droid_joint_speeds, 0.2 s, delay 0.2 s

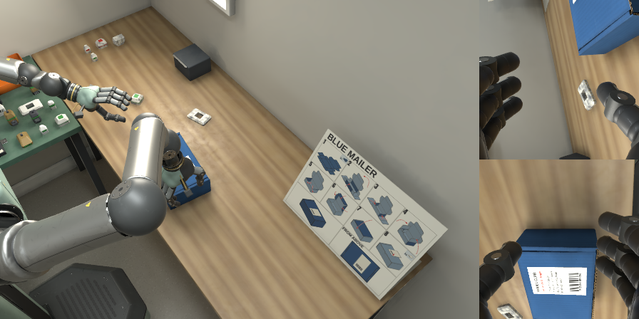R joints 128 34 -127 115 -64 15 -7, 518 -193 176, 13 -2 -99, -98 13 -14, 69, tips 0 -44 145, 23 43 147, 0 42 147, -23 42 147. L joints 93 86 -117 131 -3 0 74, 522 190 188, 62 -70 -35, -24 26 -94, 69, tips 0 45 145, 23 -43 146, 0 -43 147, -23 -43 146. Torso joints 690. Base. Camera 235 -805 1200, 37 47 -80, 79 -62 0

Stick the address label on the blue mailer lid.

done
